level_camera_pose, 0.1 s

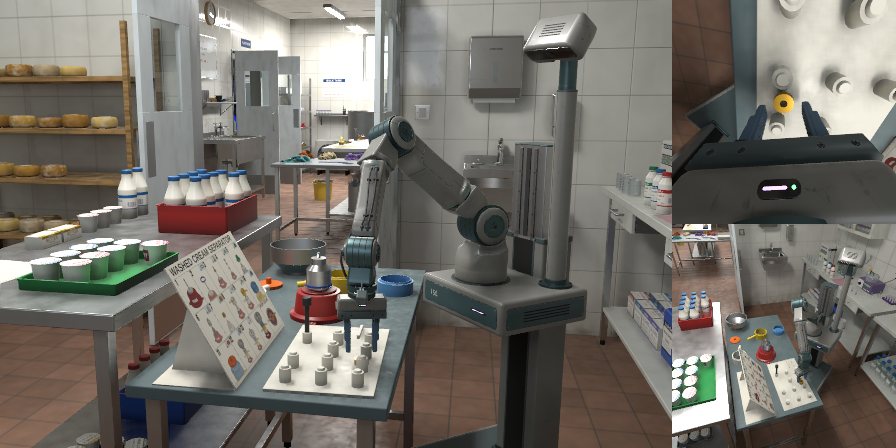R 59 557 1459, 0 100 0, -100 0 -5, 50. Base. Camera 609, 0 18 98, 100 0 0
R515639615500600500400500495050 B500500500

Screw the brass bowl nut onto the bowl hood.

R515645615500600500400500495050
